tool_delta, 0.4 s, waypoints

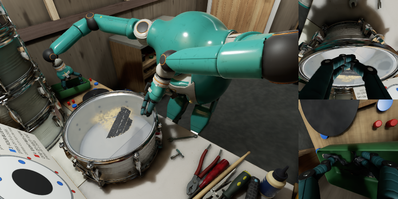R -506 566 858, 17 97 18, -74 24 -63, 65, tips 0 -41 145, 12 41 146, -12 41 147. L -50 464 478, -43 90 -7, 2 -7 -100, 0, tips 0 -5 139, 12 9 138, -12 2 143. Base. Camera 1378, -5 64 77, 100 7 0

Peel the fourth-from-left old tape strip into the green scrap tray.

R500503489484502499501t500499500i500501500m500500500 L509501514501502500500t500510507i500488508m500494503 B500500500
